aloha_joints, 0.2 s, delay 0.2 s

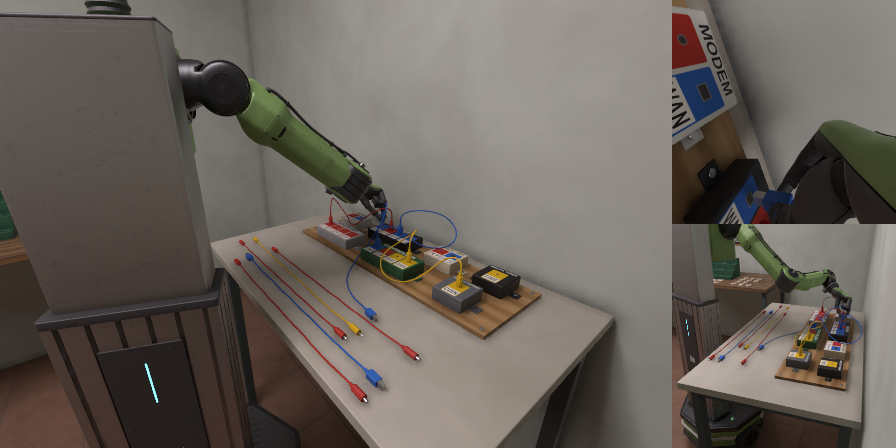R joints 0 51 89 -98 42, 330 -605 890, -57 -29 -76, 48 -88 -2, 0, tips 16 39 123, 15 64 126, 7 44 64, -10 38 59. Torso joints 747. Base. Camera -649 -232 1258, 91 -20 -36, -22 -97 -2
[-0.003, 0.887, 1.545, -1.714, 0.741, 0.00, 0.016, 0.039, 0.123, 0.015, 0.064, 0.126, 0.007, 0.044, 0.064, -0.010, 0.038, 0.059, 0.747, 0.000, 0.000, 0.000]

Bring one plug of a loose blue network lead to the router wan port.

[-0.024, 0.885, 1.544, -1.686, 0.746, 0.00, 0.019, 0.070, 0.107, 0.020, 0.035, 0.114, 0.007, 0.044, 0.064, -0.010, 0.038, 0.059, 0.747, 0.000, 0.000, 0.000]
